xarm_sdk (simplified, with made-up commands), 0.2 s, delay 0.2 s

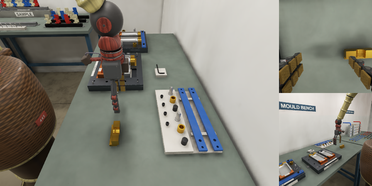R 512 58 95, 0 1 -100, 10 -99 -1, 104. Camera 629 -334 481, -7 74 -67, 100 9 -1
arm.set_servo_cartesian([511.6, 58.3, 94.7, -179.2, -0.1, 5.9])
arm.set_gripper_position(667)

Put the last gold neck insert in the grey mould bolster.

arm.set_servo_cartesian([510.9, -32.3, 82.4, -179.9, 0.0, 5.9])
